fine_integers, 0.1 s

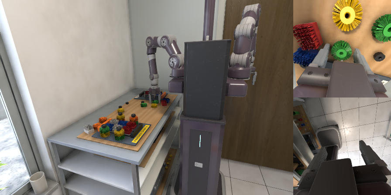R 306 -277 191, 0 0 -100, 0 -100 0, 94. L 172 410 29, 0 0 -100, -18 98 0, 70. Base. Camera -1042 -30 494, 87 37 -31, 38 -92 -5
30616,-27683,19118,-31414,-1,21,9400,17200,41037,2940,2819,-31268,58,6951,0,0,0

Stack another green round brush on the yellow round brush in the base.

30633,-27661,19111,-31416,-1,33,9400,17241,41069,2855,2822,-31271,58,6451,21,-12,-1
